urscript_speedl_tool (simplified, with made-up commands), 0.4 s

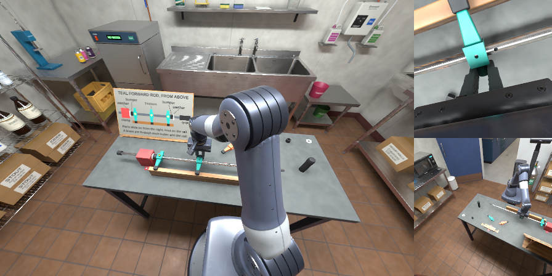R -34 608 415, -1 100 -4, -99 0 13, 18. Base. Head 8 48. Camera 1525, 0 74 67, 100 0 0

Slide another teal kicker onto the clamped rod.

speedl(in_tool([0.000, 0.041, -0.001, 0.00, -0.06, 0.00]), a=5)
rq_move(252)
set_base([0.000, 0.000, 0.000])
set_head([0.00, 0.00])
